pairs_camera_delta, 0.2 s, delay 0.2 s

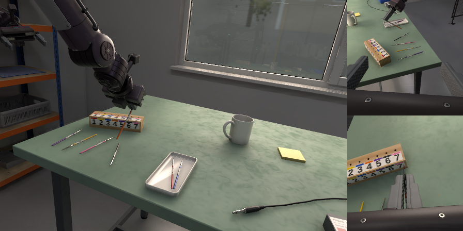R -133 -33 762, 8 36 93, 95 27 -19, 4. L -570 -278 921, 70 58 -43, -67 32 -67, 110. Camera 380, 9 -94 -34

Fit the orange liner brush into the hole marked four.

R: position x=-24 y=-41 z=+31 rotation rx=+17.0 ry=-0.8 rz=-4.7 grip=-4 | L: position x=+0 y=+0 z=+0
